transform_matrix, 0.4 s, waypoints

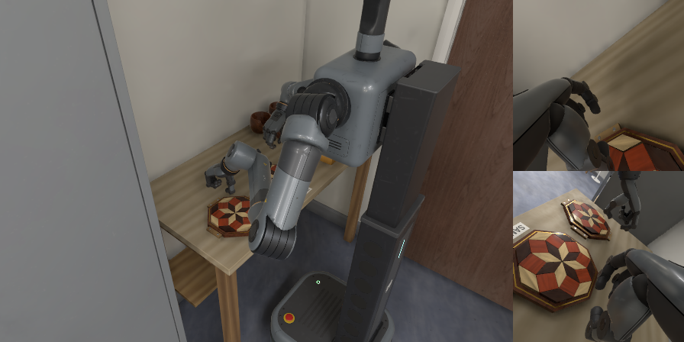R 408 -110 94, 0 1 -100, 8 100 1, 13, tips 17 26 108, 26 67 109, 6 44 75, -13 40 67. L 408 205 69, 1 1 -100, -100 -7 -1, 25, tips 17 -18 109, 27 -75 109, 6 -43 74, -13 -40 67. Base. Camera -315 878 868, 52 -62 -59, -77 -64 -1
right matrix: -0.997 0.079 -0.001 0.408 0.079 0.997 0.006 -0.110 0.001 0.006 -1.000 0.094; gripper: 0.013; thumb: 0.017 0.026 0.108; index: 0.026 0.067 0.109; middle: 0.006 0.044 0.075; ring: -0.013 0.040 0.067
left matrix: 0.067 -0.998 0.011 0.408 -0.998 -0.067 0.006 0.205 -0.005 -0.011 -1.000 0.069; gripper: 0.025; thumb: 0.017 -0.018 0.109; index: 0.027 -0.075 0.109; middle: 0.006 -0.043 0.074; ring: -0.013 -0.040 0.067
base: 0.000 0.000 0.000

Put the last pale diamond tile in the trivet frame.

right matrix: -0.997 0.080 -0.003 0.408 0.080 0.997 0.001 -0.110 0.003 0.001 -1.000 0.093; index: 0.025 0.066 0.109; ring: -0.013 0.040 0.066
left matrix: -0.104 -0.995 0.004 0.449 -0.995 0.104 0.011 0.221 -0.012 -0.003 -1.000 0.137; gripper: 0.028; thumb: 0.017 -0.016 0.109; index: 0.027 -0.077 0.109; middle: 0.006 -0.044 0.074
